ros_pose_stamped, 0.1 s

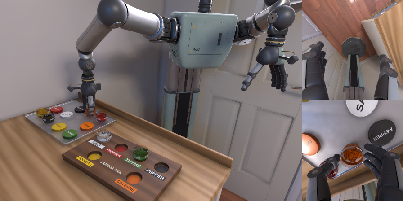R 104 -580 41, 0 0 -100, -99 -15 0, 57, tips 0 -39 145, 23 36 147, 0 36 147, -23 36 147. L 482 57 275, 0 0 -100, 0 -100 0, 126, tips 0 76 145, 23 -74 147, 0 -74 147, -23 -74 147. Base. Camera 1079 -522 502, -89 23 -39, 23 97 5
right_pose: {position: {x: 0.1038, y: -0.5800, z: 0.0411}, orientation: {x: 0.757, y: -0.653, z: 0.001, w: 0.002}}
right_gripper: {position: 0.0573}
right_thumb: {thumb_x: 0.0000, thumb_y: -0.0387, thumb_z: 0.1452}
right_index: {index_x: 0.0230, index_y: 0.0358, index_z: 0.1466}
right_middle: {middle_x: 0.0000, middle_y: 0.0364, middle_z: 0.1465}
right_ring: {ring_x: -0.0230, ring_y: 0.0355, ring_z: 0.1468}
left_pose: {position: {x: 0.4817, y: 0.0566, z: 0.2747}, orientation: {x: -1.000, y: 0.000, z: 0.001, w: 0.001}}
left_gripper: {position: 0.1261}
left_thumb: {thumb_x: 0.0000, thumb_y: 0.0758, thumb_z: 0.1449}
left_index: {index_x: 0.0230, index_y: -0.0741, index_z: 0.1465}
left_middle: {middle_x: 0.0000, middle_y: -0.0741, middle_z: 0.1465}
left_ring: {ring_x: -0.0230, ring_y: -0.0741, ring_z: 0.1465}
base: {forward: 0.0000, left: 0.0000, turn_left: 0.000}

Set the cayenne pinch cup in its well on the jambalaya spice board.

right_pose: {position: {x: 0.1039, y: -0.5800, z: 0.0411}, orientation: {x: 0.757, y: -0.653, z: 0.001, w: 0.002}}
right_gripper: {position: 0.0484}
right_thumb: {thumb_x: 0.0000, thumb_y: -0.0337, thumb_z: 0.1452}
right_index: {index_x: 0.0230, index_y: 0.0308, index_z: 0.1466}
right_middle: {middle_x: 0.0000, middle_y: 0.0314, middle_z: 0.1465}
right_ring: {ring_x: -0.0230, ring_y: 0.0305, ring_z: 0.1468}
left_pose: {position: {x: 0.4818, y: 0.0566, z: 0.2747}, orientation: {x: -1.000, y: 0.000, z: 0.001, w: 0.001}}
base: {forward: 0.0000, left: 0.0001, turn_left: 0.001}
